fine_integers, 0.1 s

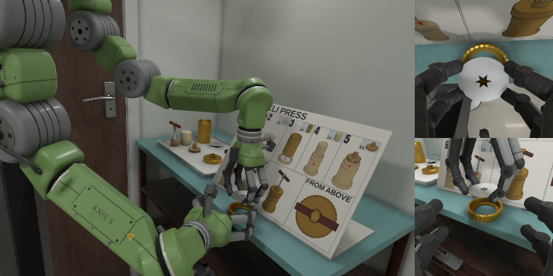R 402 -108 59, 61 77 -17, 78 -62 0, 92, tips 19 -54 147, 18 54 147, -18 54 147, -18 -53 147. L 463 -31 55, 0 0 -100, 34 -94 0, 44, tips 19 29 146, 18 -31 146, -18 -30 146, -18 29 146. Base. Camera 219 -666 411, 21 93 -29, 98 -20 5
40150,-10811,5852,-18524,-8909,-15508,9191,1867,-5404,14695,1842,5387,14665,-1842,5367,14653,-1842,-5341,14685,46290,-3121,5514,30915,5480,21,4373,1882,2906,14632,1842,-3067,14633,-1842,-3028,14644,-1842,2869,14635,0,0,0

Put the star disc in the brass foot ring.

40133,-10803,5863,-18532,-8921,-15506,9229,1866,-5415,14694,1842,5350,14656,-1842,5395,14651,-1842,-5366,14683,46271,-3183,5150,30909,5478,27,2887,1847,1564,14269,1942,-1067,14132,-1742,-1024,14140,-1742,970,14136,6,4,-2
